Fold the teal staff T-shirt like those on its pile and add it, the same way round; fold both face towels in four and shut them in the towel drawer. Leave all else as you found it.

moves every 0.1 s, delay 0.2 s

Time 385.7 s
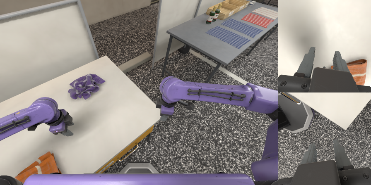C554 R531641316500600500515500599041e611576292 L415653303500600500523500403043e366573238 E500554

L550494531500509500497
L552495532501509500500
L554496531501509500496e524514559
L556497531501510500500
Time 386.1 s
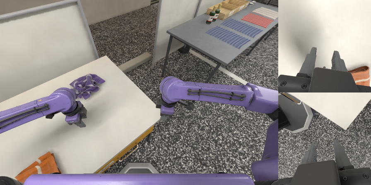C554 R531641316500600500515500599041e611576292 L430652313500600499512499401037e369577256 E500554

L555498528500509499500
L541498520
L524498512
hold
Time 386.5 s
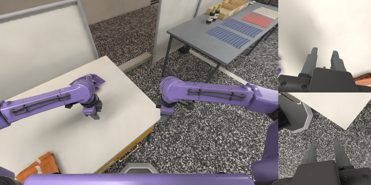C554 R531641316500600500515500599041e611576292 L447651322500600499503499400033e377581274 E500554

L503500501501501500500
hold
hold
L500500500500500500500
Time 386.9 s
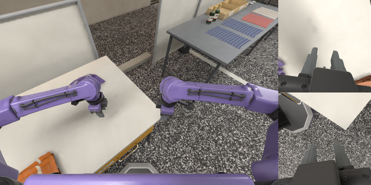C554 R531641316500600500514500599041e611577292 L451651325500600500501500400033e381582280 E500554

B500500501
B502500507
B505500520
L499500500 B509500536
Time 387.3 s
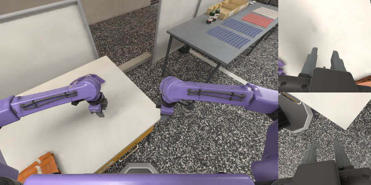C554 R531641316500600500515500599041e610576292 L451651324500600500500500400033e381582280 E500554

B513501550
R498500502 L498501500 B516501561
R498500501 L498501500 B518501570
B519501575
